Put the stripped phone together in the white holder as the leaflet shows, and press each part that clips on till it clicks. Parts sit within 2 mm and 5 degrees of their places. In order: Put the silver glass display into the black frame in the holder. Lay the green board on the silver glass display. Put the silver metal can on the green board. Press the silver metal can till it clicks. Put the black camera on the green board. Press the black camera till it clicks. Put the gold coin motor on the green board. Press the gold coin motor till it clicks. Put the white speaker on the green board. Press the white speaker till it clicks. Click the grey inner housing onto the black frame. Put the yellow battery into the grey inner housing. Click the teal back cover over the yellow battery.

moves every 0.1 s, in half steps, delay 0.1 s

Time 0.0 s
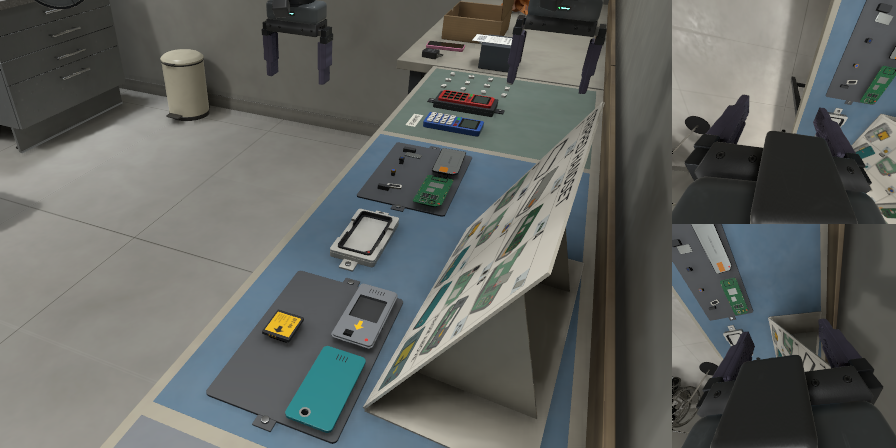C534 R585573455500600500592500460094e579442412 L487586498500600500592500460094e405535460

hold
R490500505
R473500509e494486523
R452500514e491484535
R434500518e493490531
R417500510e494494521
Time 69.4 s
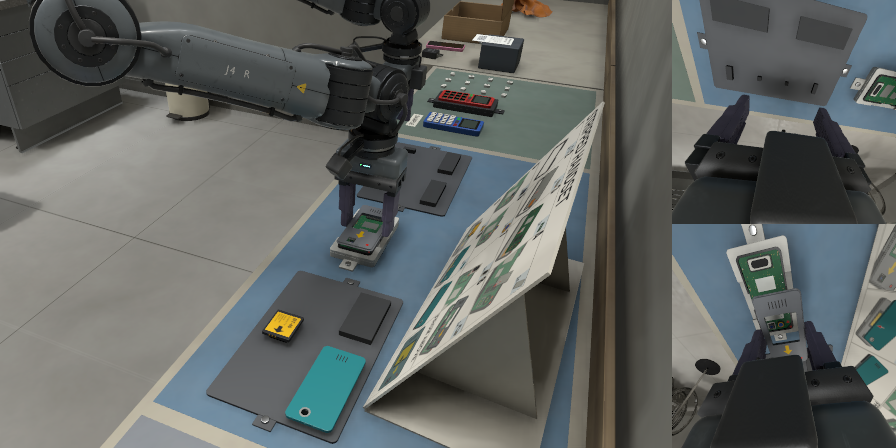C534 R517621430499600499592500460057e441538392 L533609494500600500460500408094e450534522

R501526543
R499516519
hold
hold
hold
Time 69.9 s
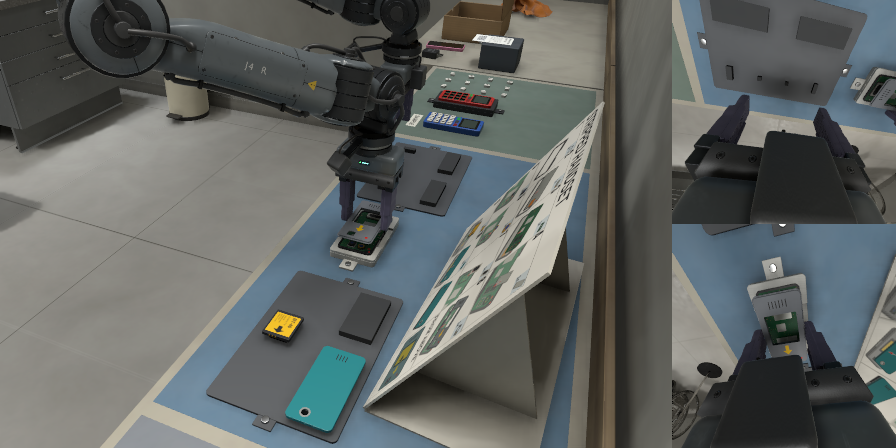C534 R517625438500600500592500460057e446537396 L533609494500600500460500408094e450534522

R502506501
R502512501
R502514501
R502512501501500498500
R500508500
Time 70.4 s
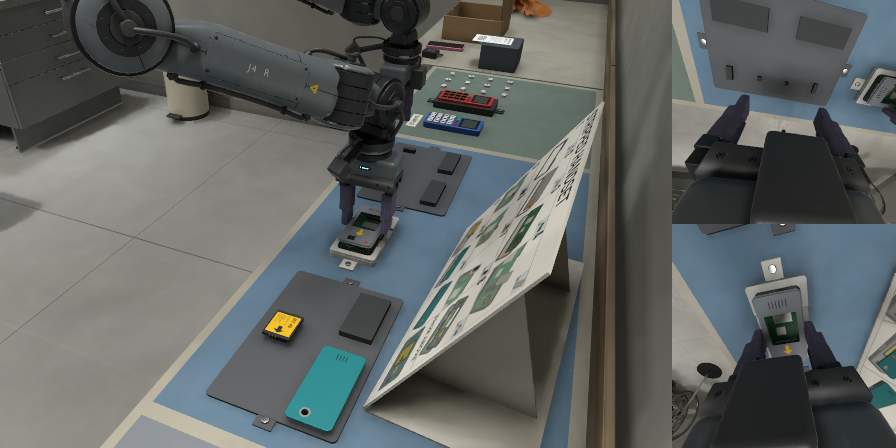C534 R517628438500600500592500460057e447537396 L533609494500600500460500408094e450534522

R501508498
R501508498
R500506500
R499504502
hold
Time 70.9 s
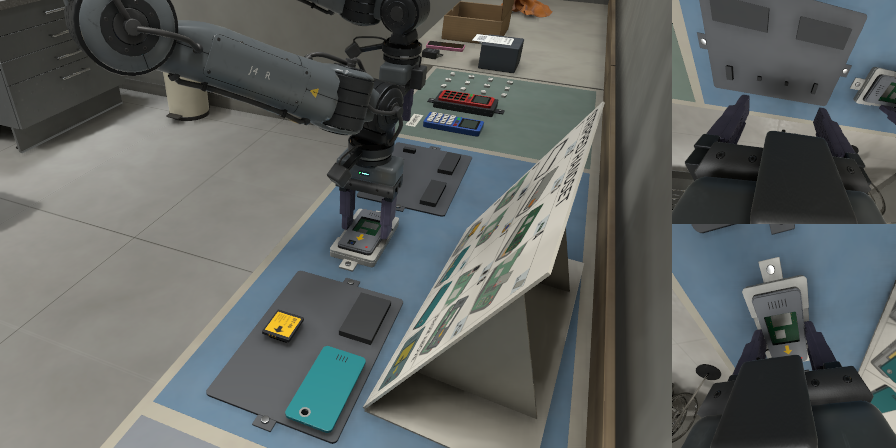C534 R518630438500600500592500460057e448537396 L533609494500600500460500408094e450534522

hold
R500506500
R498508499
R498512499
R496516499
R496520499
R496524499
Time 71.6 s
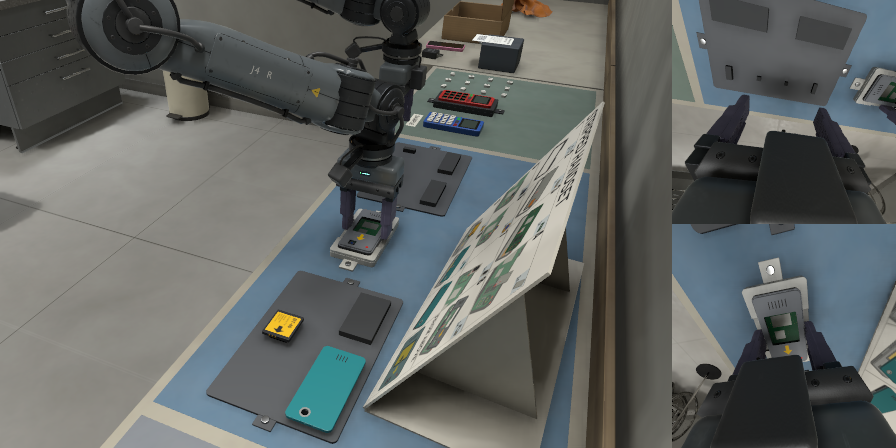C534 R518630438500600500592500460057e448536397 L533610494500600500460500408094e450534522

R494528498
R494530498
R494530498500500500500
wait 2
R498516499
R500504500500500500510
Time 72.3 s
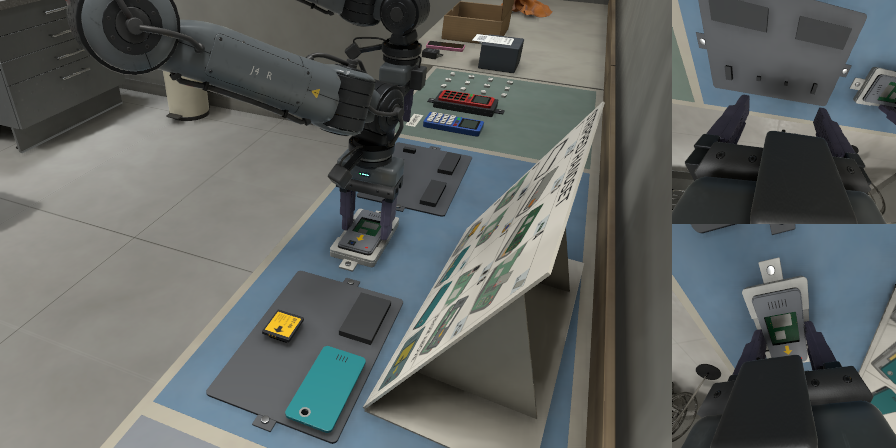C534 R518630438500600500592500460057e449536397 L533610494500600500460500408094e450534522

R500502500500500500509
hold
hold
hold
hold
hold
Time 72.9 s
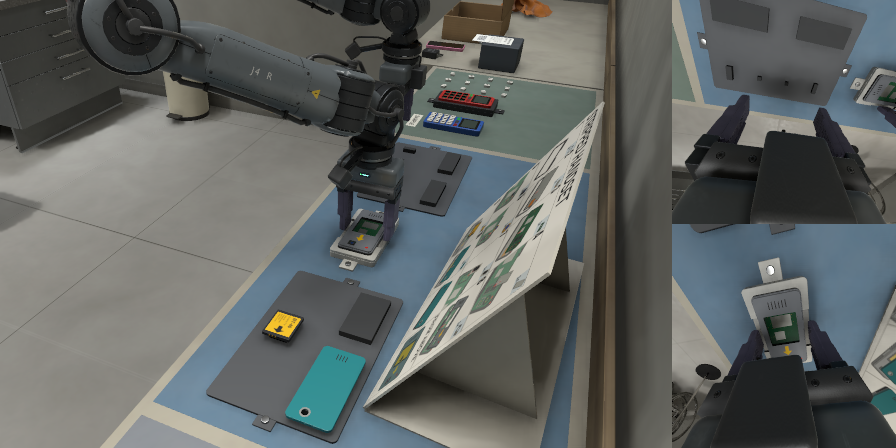C534 R518630438500600500592500460066e449537397 L533609494500600500460500408094e450534522

hold
R496482492500500500488
R490464481
R474460454
R460466430
R451476412
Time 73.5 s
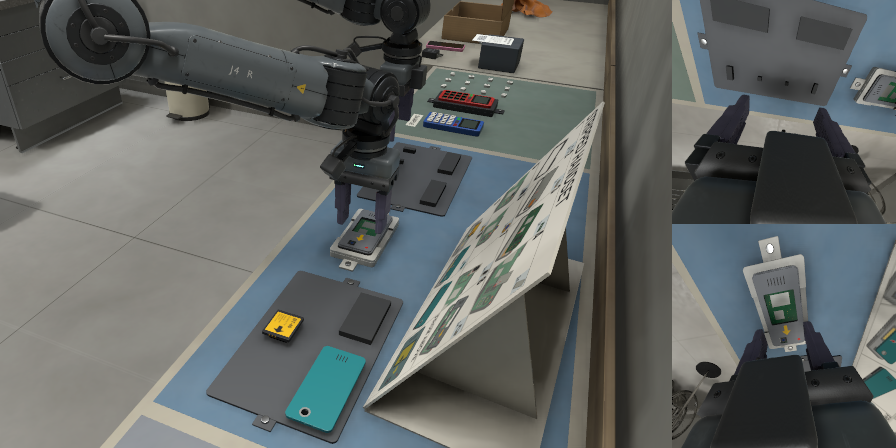C534 R515624434500600500592500460054e442538393 L533609494500600500460500408094e450534522

R449484407
R447492406
R448496404
R448502404e434490478
R447506406
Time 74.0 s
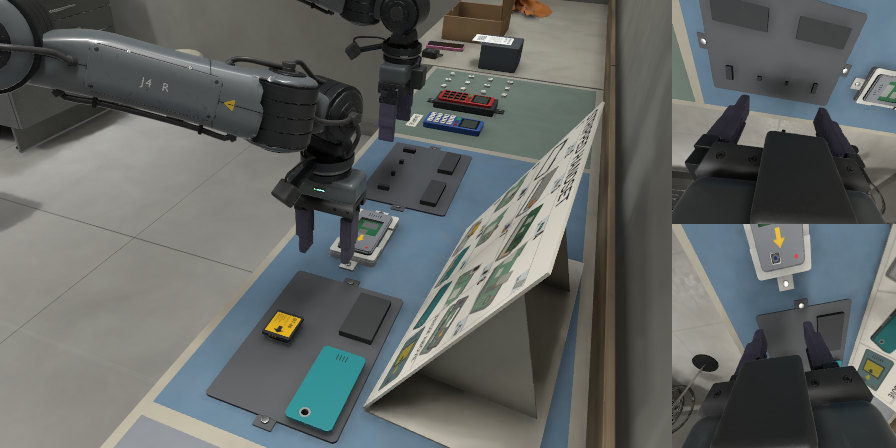C534 R501620409500600500592500460054e422537384 L533609494500600500460500408094e450534522

R447512411
R454516415
R466522436
R478524460
R490516481
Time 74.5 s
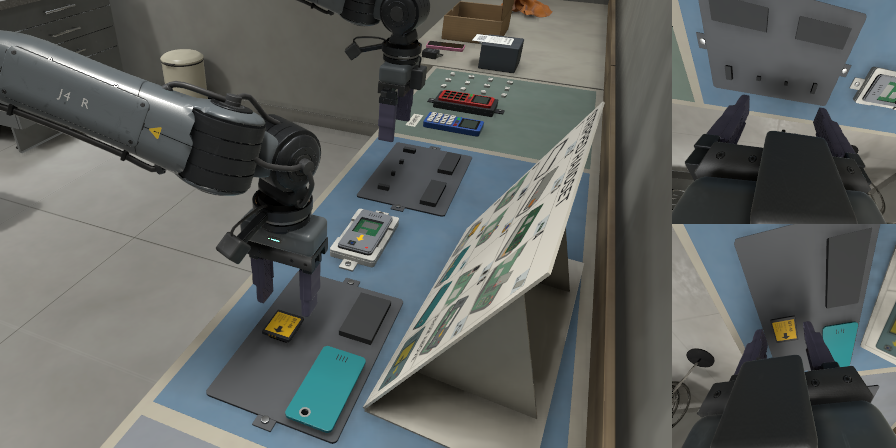C534 R488624385500600500592500460054e409534377 L533609494500600500460500408094e450534522

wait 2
R500500500
R500502500
R500512500
R498520499
R499522497
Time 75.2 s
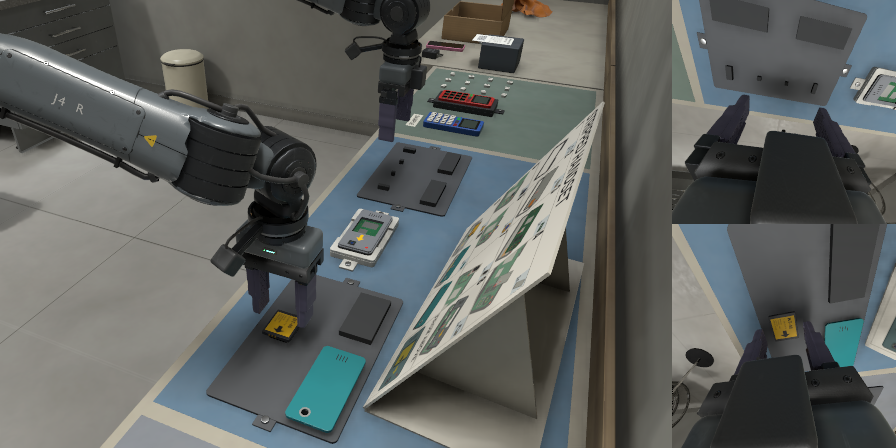C534 R487626384500600500592500460054e409533375 L533609494500600500460500408094e450534522

R501518498
R502512501
R499508502
hold
R500502500
